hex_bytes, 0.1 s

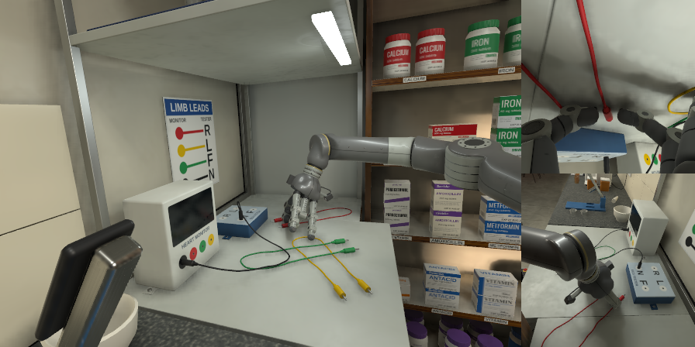R 69 344 868, -47 86 -17, 19 -9 -98, 25, tips 0 -25 157, 30 124 158, 0 23 160, -30 125 157. Base. Camera 352, -1 19 98, 100 6 0

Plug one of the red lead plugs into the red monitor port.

800800800800800800DEF80083F8078008008008007C2801800800800800800800
